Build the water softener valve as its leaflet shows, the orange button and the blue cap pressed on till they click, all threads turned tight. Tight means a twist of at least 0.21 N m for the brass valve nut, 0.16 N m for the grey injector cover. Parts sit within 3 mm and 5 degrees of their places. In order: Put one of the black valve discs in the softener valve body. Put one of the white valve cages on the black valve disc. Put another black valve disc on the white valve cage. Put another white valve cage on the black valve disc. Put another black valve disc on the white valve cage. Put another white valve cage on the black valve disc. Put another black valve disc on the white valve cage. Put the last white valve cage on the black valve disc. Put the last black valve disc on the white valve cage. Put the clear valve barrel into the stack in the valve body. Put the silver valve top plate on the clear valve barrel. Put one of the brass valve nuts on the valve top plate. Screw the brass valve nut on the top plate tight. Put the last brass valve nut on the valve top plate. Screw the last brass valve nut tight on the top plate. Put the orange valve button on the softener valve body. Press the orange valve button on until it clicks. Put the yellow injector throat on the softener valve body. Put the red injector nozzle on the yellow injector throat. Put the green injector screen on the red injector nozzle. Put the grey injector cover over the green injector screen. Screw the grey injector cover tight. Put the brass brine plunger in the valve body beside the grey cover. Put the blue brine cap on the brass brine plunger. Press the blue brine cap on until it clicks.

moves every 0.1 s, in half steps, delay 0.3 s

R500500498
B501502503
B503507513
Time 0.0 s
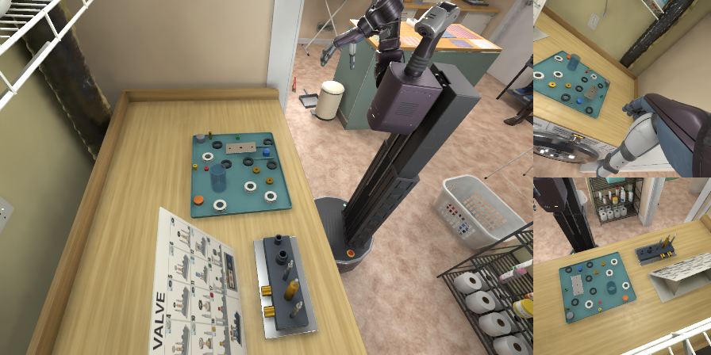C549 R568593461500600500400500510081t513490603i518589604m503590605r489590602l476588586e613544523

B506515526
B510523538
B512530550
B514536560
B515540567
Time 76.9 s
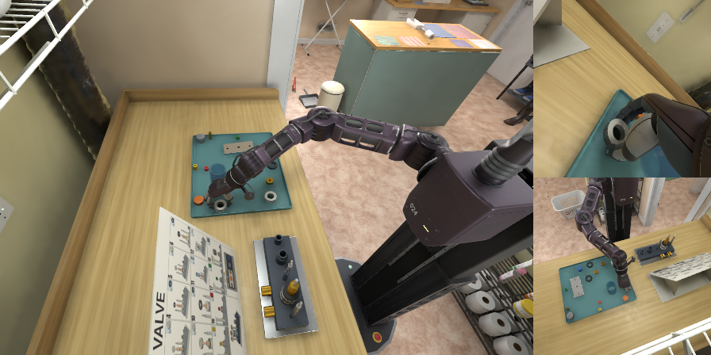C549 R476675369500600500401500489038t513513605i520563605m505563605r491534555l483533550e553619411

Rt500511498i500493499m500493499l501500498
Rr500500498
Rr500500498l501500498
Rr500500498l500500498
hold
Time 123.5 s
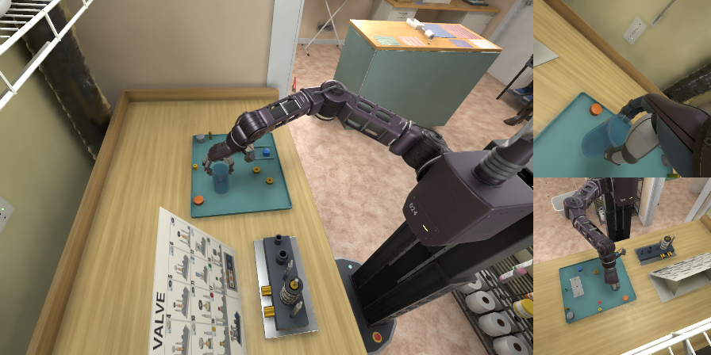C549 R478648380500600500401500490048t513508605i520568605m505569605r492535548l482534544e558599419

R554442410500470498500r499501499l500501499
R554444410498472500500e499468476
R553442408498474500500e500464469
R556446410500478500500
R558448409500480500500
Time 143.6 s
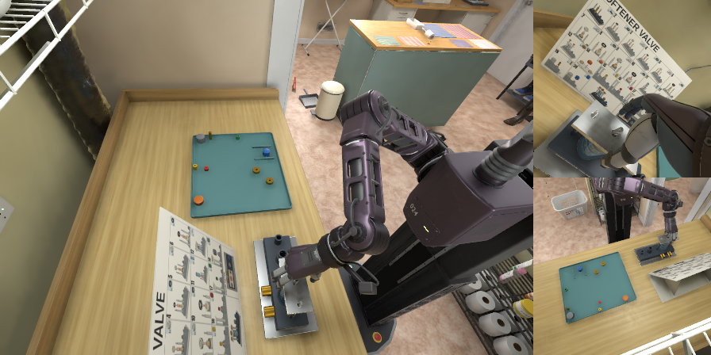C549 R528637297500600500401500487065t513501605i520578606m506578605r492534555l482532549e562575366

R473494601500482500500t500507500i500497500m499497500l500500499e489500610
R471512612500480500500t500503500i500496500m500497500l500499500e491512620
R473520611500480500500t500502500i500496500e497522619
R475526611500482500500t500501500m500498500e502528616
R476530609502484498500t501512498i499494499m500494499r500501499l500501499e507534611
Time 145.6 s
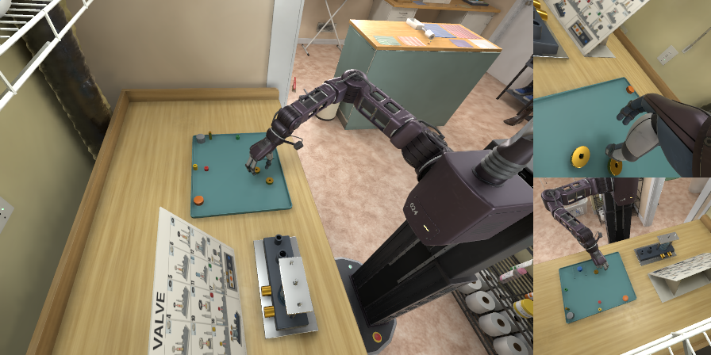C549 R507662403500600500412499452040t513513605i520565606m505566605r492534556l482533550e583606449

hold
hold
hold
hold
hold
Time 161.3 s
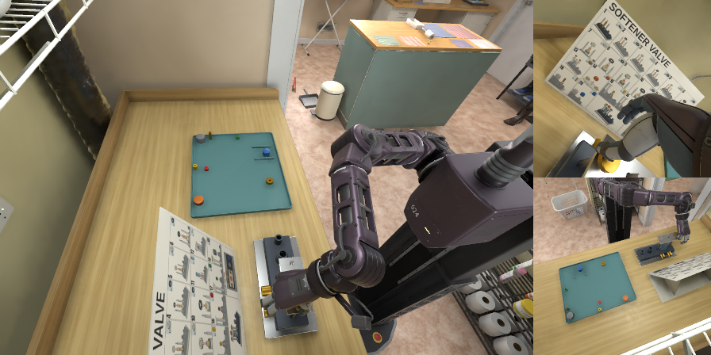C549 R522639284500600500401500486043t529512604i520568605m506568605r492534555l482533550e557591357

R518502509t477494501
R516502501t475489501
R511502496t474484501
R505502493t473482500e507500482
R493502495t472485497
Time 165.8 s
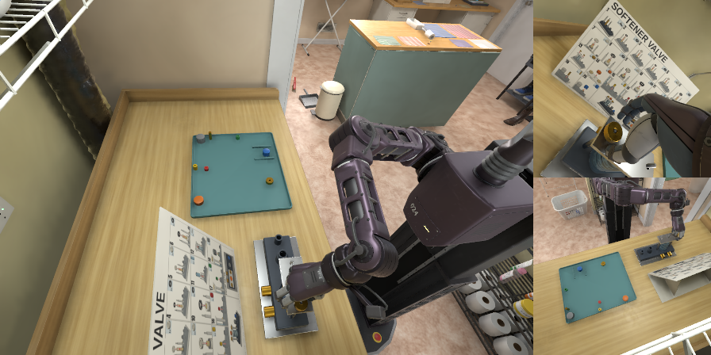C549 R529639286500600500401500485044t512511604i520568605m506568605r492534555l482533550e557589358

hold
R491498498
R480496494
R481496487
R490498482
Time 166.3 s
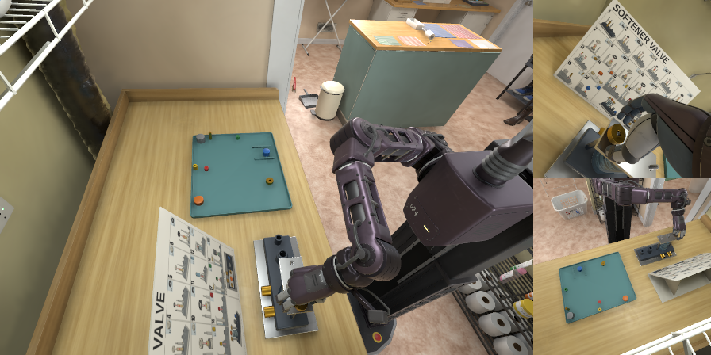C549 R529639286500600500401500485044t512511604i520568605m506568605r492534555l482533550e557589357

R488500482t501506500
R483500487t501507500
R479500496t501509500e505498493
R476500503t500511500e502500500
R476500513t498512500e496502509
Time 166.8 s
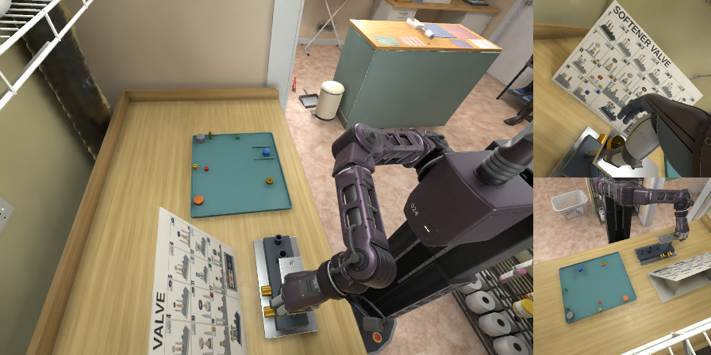C549 R525639282500600500401500485050t513505604i520568605m506568605r492534555l482533550e558591353

R482500522t495512500
R491500528t492509500
R502500530t490503500
R513500526t490497500
R522500518t492492500
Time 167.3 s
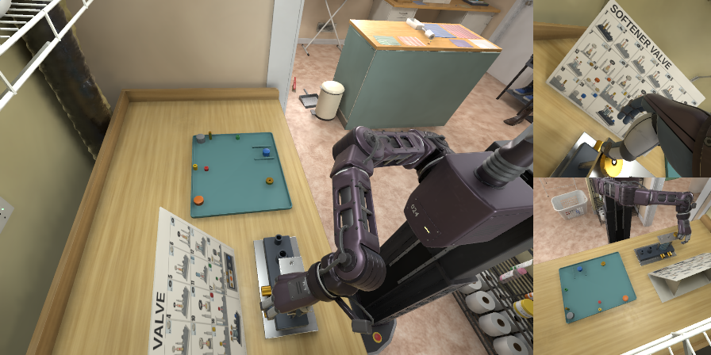C549 R520639283500600500401500485038t520517604i520568605m506568605r492534555l482533550e558591355

R526502507t494489500
R528502497t498488500
R522500488t501490500
R517500480t504492501
R508500476t506495501
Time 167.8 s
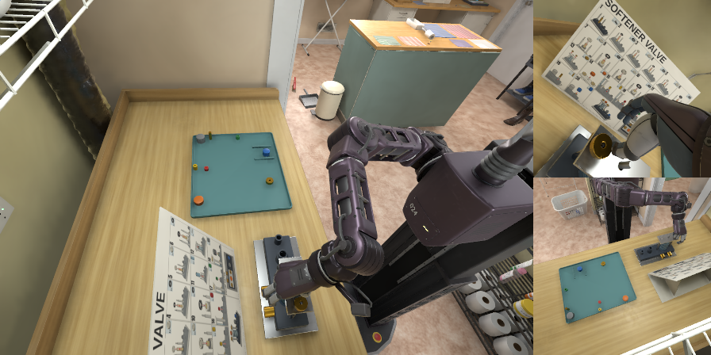C549 R523639288500600500401500485038t507517604i520568605m506568605r492534555l482533550e557590359

R501498475t507499501
R492498479t507502501
R483500487t505505500
R479502496t503507500
R478500504t501508500
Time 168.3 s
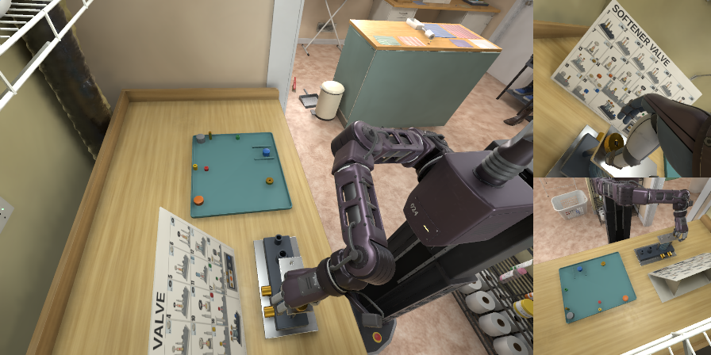C549 R526639283500600500401500485051t510504604i520568605m506568605r492534555l482533550e558591354

R480500512t499510500
R483500520t496511500
R491500526t494511500
R498500531t489508500e493488526
R508500531t487503500
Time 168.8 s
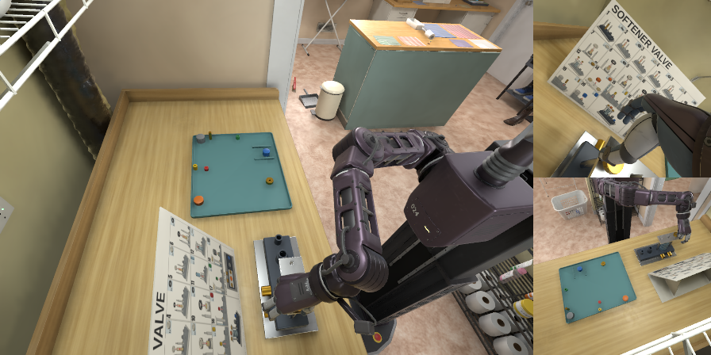C549 R521639282500600500401500485048t521507604i520568605m506568605r492534555l482533550e558592354

R519500525t486497500
R529500513t488491500
R530500498t492487500
R526500485t497487500
R516500478t501490501
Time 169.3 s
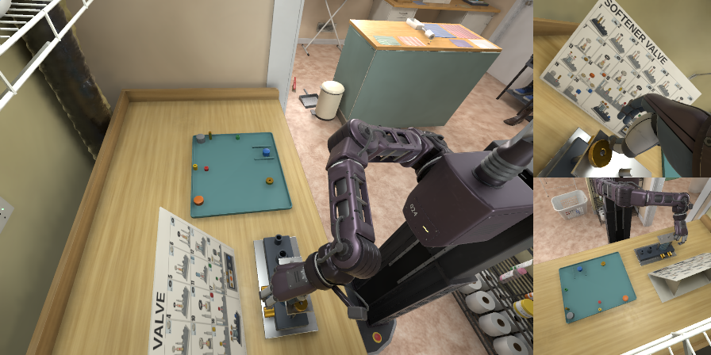C549 R522639288500600500401500486032t511523603i520568605m506568605r492534555l482533550e557590359

R508500476t504493501
R500500478t506497501
R490500482t507501501
R483500487t507504501
R478500494t507508501
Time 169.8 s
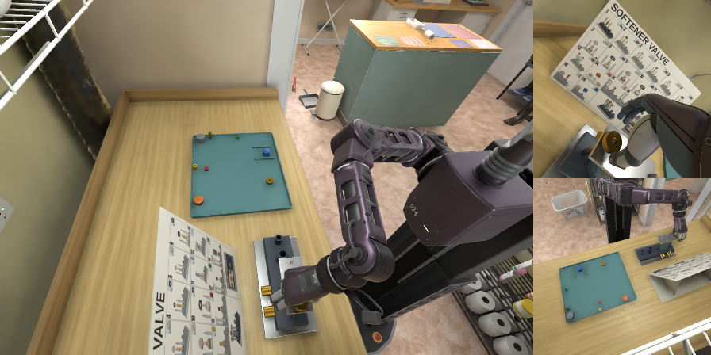C549 R526639284500600500401500485050t506505604i520568605m506568605r492534555l482533550e558590355

R478500502t505511501
R478500511t502514500
R481500520t499515500
R489500527t495515499
R498500531t494511499
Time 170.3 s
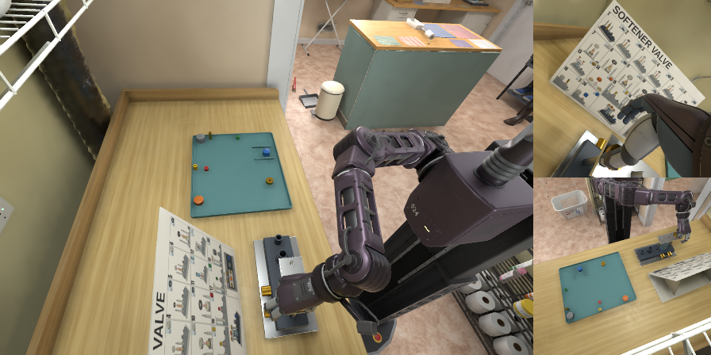C549 R522639282500600500401500485053t518502605i520568605m506568605r492534555l482533550e558592353

R508500529t491505500
R519500523t490498501
R527502511t487492501e500488512
R531502500t488488501
R528502488t491484501
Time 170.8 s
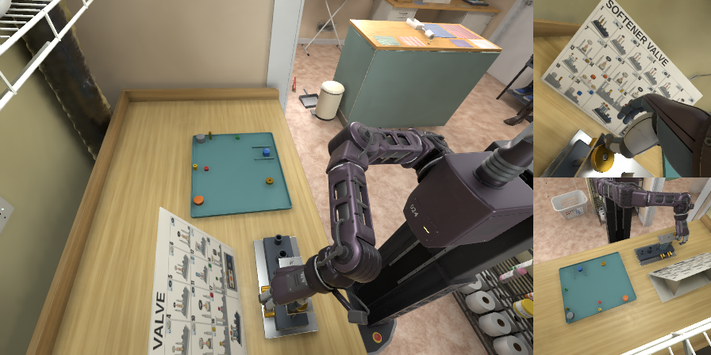C549 R521639287500600500401500486030t520525602i520568605m506568605r492534555l482533550e557591358

R522502479t497482502
R511502475t501484501
R501500475t505489501
R491500477t508495501
R485500485t509500501
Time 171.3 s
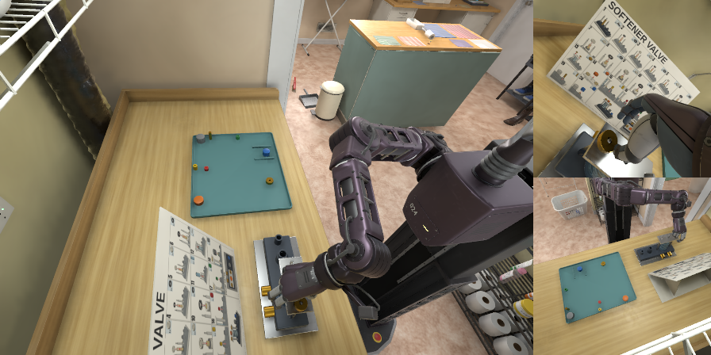C549 R526639286500600500401500485044t501511603i520568605m506568605r492534555l482533550e558590356

R480500494t510505501
R478500502t508509501
R478500511t505512501
R481500518t501514500
R489500525t497516500
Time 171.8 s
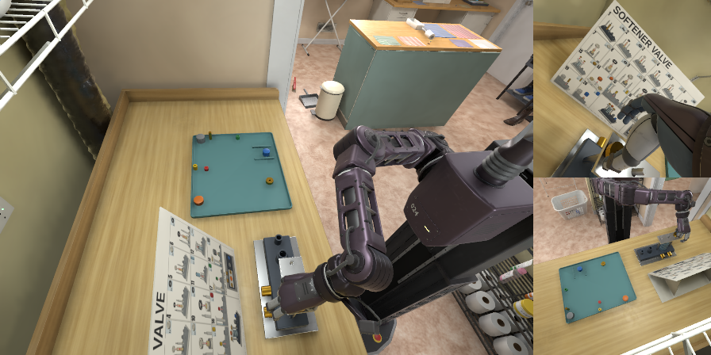C549 R523639282500600500401500485056t514499604i520568605m506568605r492534555l482533550e559592353

R498500529t495515500
R506502529t491512500
R512502528t487510500
R516502521t483506500
R517502515t480502501
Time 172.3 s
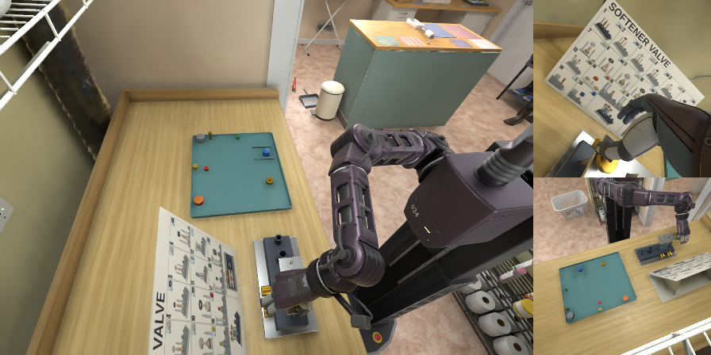C549 R522639284500600500401500485044t529511604i520568605m506568605r492534555l482533550e557591357

R518502507t477497501
R515502501t475495501e506494491
R509502502t475494500
Rt477496499
Rt478501497
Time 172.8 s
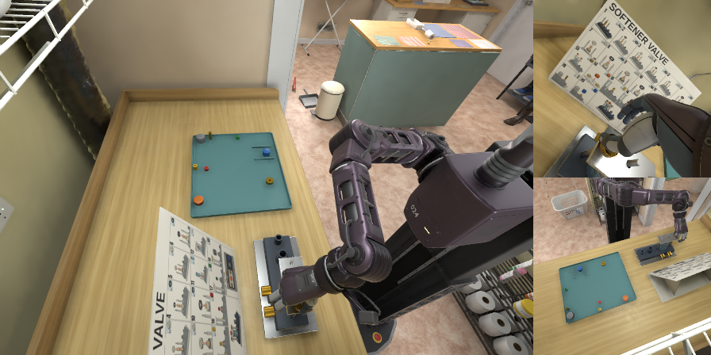C549 R526639284500600500401500486036t526519603i520568605m506568605r492534555l482533550e558590357

hold
R498500500t495503499
Rt511500502
R502498489t515499502
R499498484t512500502
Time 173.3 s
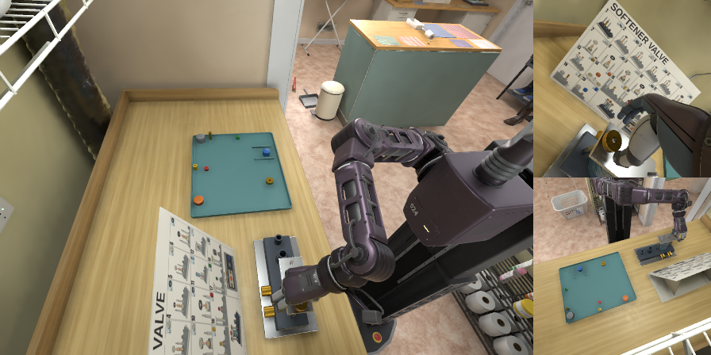C549 R526639286500600500401500485043t496512602i520568605m506568605r492534555l482533550e558589357

R491500477t513502501
R483500475t514505501
R469500476t513509501
R460502483t508512500
R463502507t501507500
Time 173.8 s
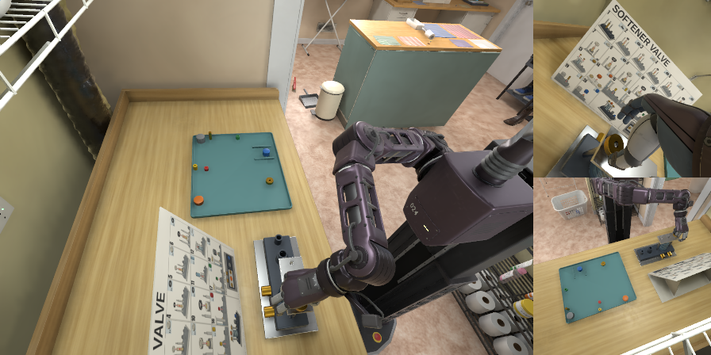C549 R525639283500600500401500485052t508503604i520568605m506568605r492534555l482533550e559591353

R474498532t496501500
R492498544t494498500
R509498545
R526498538e490478545
R538498527t499499500
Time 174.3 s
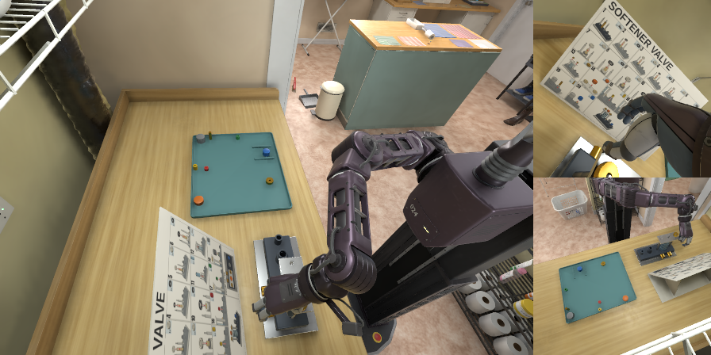C549 R517639284500600500401500485041t516514604i520568605m506568605r492534555l482533550e557593355

R547500511
R548498495
R539498478
R526500468
R515500475
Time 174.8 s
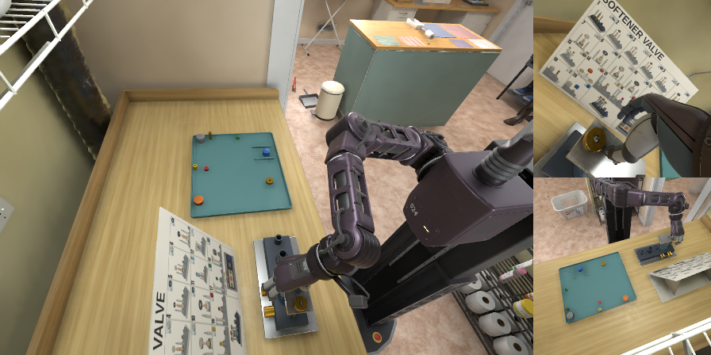C549 R524639291500600500401500485044t513511604i520568605m506568605r492534555l482533550e556589362

R509500486
hold
R502500500
hold
hold
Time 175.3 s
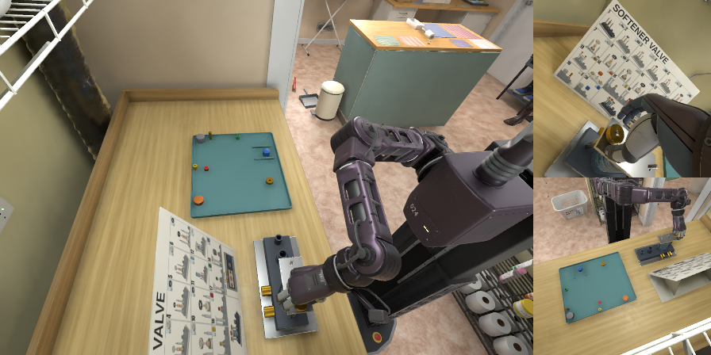C549 R529639286500600500401500485044t513511604i520568605m506568605r492534555l482533550e558589357

hold
R489500498
R481500496
R481500487
R488500482
R488500480
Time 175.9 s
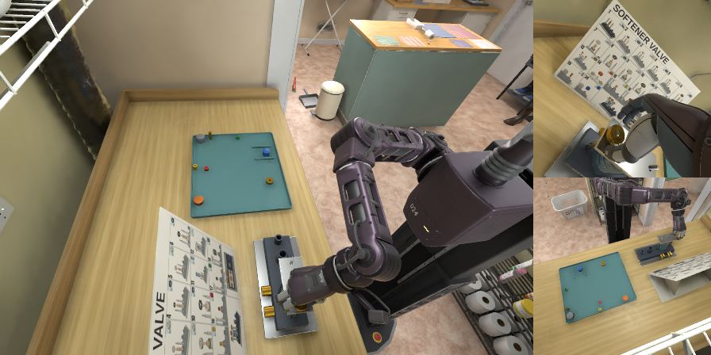C549 R528639285500600500401500485044t513511604i520568605m506568605r492534555l482533550e557590357

R483500485t502508500
R478502492t502510500
R476502503t501512500
R476500513t499513500
R482498522t496512500
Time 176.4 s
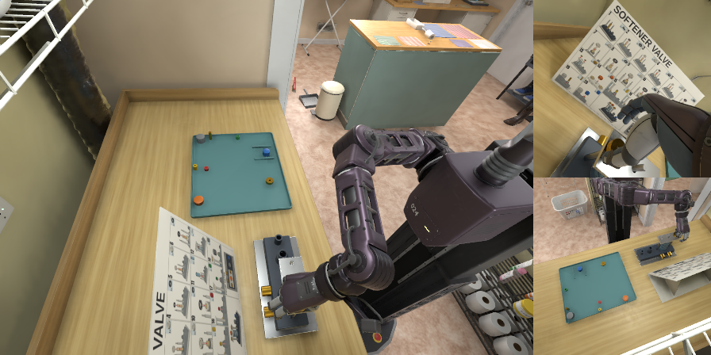C549 R524639282500600500401500485051t514504604i520568605m506568605r492534555l482533550e558592353

R491500528t492509499
R502500530t491503499e493488526
R513500526t489497500
R522498516t493492501
R525500505t496491501
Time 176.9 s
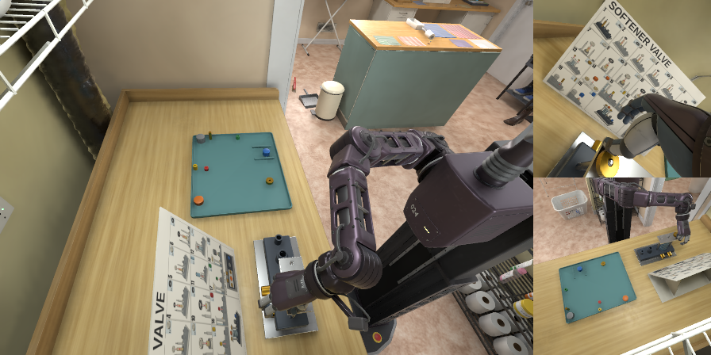C549 R520640285500600500401500486033t517522604i520568605m506568605r492534555l482533550e557591357

R526500495t499489501
R522500486t501491500
R516498478t504492500
R510498476t506495501
R501500475t507499501
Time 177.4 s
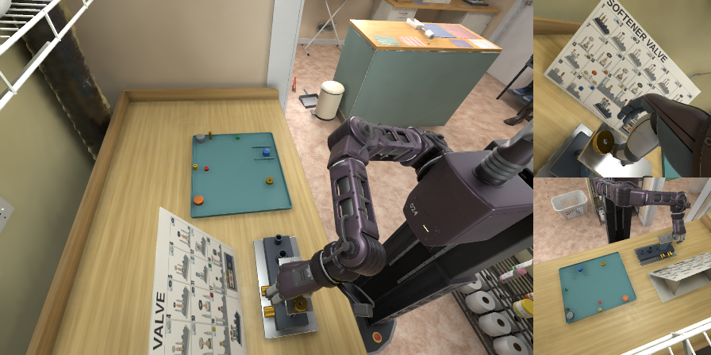C549 R524639288500600500401500485041t505514604i520568605m506568605r492534555l482533550e557590359

R490500480t507502501
R483500485t506505500
R479500496t504507500
R478500504t501509500
R480498512t498510500
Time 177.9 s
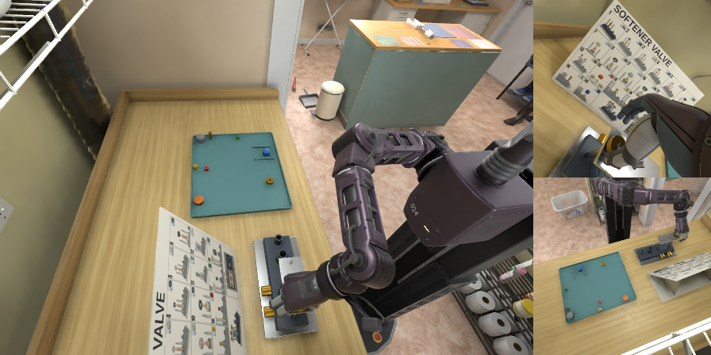C549 R525639282500600500401500485051t513504604i520568605m506568605r492534555l482533550e558591353

R483500520t496511500
R489500527t494512500
R496500531t490513500
R502498530t487514500
R508500529t482514499e496486521
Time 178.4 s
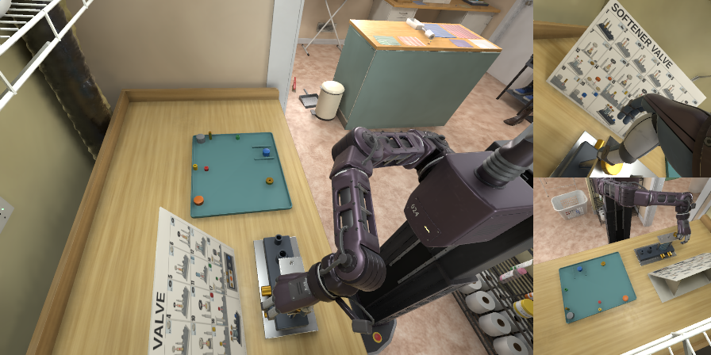C549 R521640283500600500401500485050t523505604i520568605m506568605r492534555l482533550e557592355

R511500524t479512499
R514500518t477509499
R512500510t474505499
R509500502t473502498
R504500497t473499498
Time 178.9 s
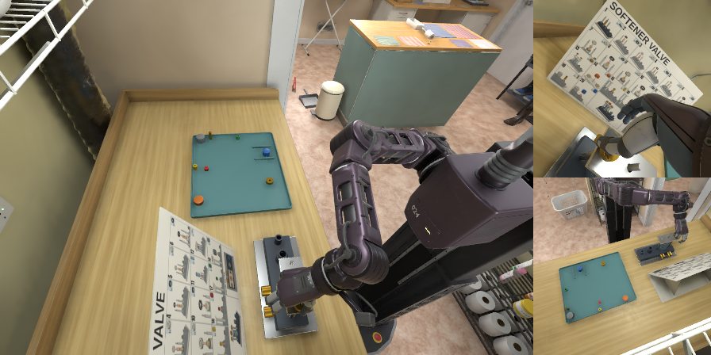C549 R524640285500600500401500486038t529517604i520568605m506568605r492534555l482533550e557590358

R497500496t475496498
R489498498t476495497
R482498502t478494497
R477498507t480495497
R474498515t482497497
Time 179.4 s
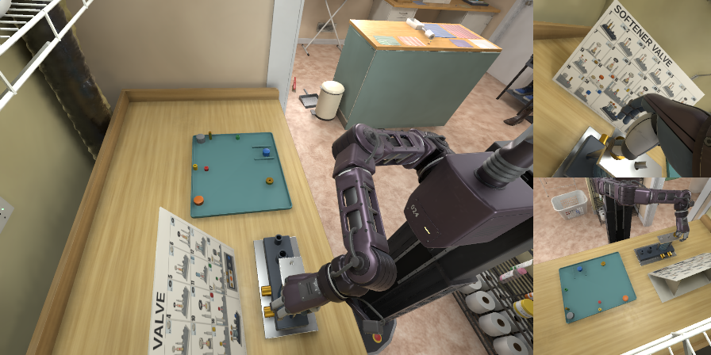C549 R526640281500600500401500486037t515518604i520568605m506568605r492534555l482533550e558591354

R476498525
R480498532t483504497
R485498540t482507497
R492500542t480510497
R500500541t478511497
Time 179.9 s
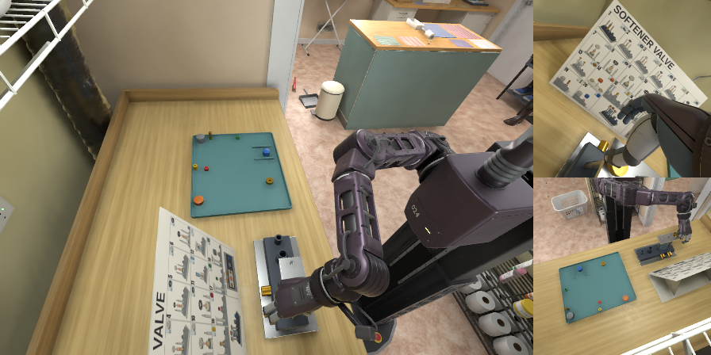C549 R522640281500600500401500486051t513504604i520568605m506568605r492534555l482533550e558592353

R507500537t476510497
R514500528t475507497
R518500517t476505497e501490506
R517500505t476502496e506492497
R516500499t478498496e505498493
